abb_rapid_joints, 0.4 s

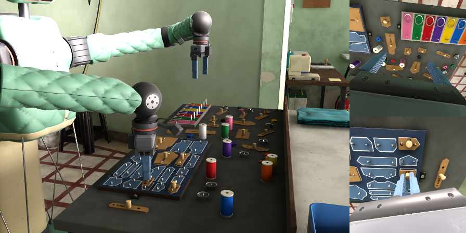R joints 100 54 -109 112 -88 78 34, 721 -268 847, 0 0 -100, 40 -92 0, 11. L joints 101 67 -88 120 100 -98 53, 643 354 1028, 0 0 -100, 0 100 0, 110. Torso joints 562. Camera 1152 -1035 1250, -40 88 -27, 91 41 -1
T_ROB_R: MoveAbsJ [100.4,53.8,-108.9,112.0,-88.5,77.8,33.7], vmax, fine, tool0;
T_ROB_R: g_MoveTo 11.2;
T_ROB_L: MoveAbsJ [101.4,67.1,-88.1,119.6,99.7,-98.3,53.3], vmax, fine, tool0;
T_ROB_L: g_MoveTo 110.0;
Set_torso [562.3];

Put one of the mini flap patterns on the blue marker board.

T_ROB_R: MoveAbsJ [99.6,53.6,-109.1,111.8,-89.2,77.1,33.8], vmax, fine, tool0;
T_ROB_R: g_MoveTo 21.2;
